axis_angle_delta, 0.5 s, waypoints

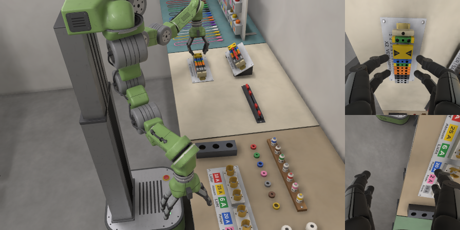R 221 -560 142, 0 0 -100, 98 22 0, 126, tips 18 -74 147, 18 74 147, -18 74 147, -18 -74 147. L 410 485 95, 0 -20 -98, 100 0 0, 55, tips 19 35 146, 18 -36 147, -18 -34 146, -18 34 147. Base. Camera 190 -1174 1057, 2 76 -65, 99 -8 -7

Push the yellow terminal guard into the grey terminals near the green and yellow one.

right position: 0.0 0.0 0.0; rotation: 0.92 -0.38 -0.02 0.1; index: 0.0 0.0 0.0; middle: 0.0 0.0 0.0; ring: 0.0 0.0 0.0
left position: 0.0 0.0 -0.6; gripper: 2.4; thumb: 0.0 -1.6 0.0; index: 0.0 1.5 0.0; middle: 0.0 1.6 0.0; ring: 0.0 -1.6 0.0
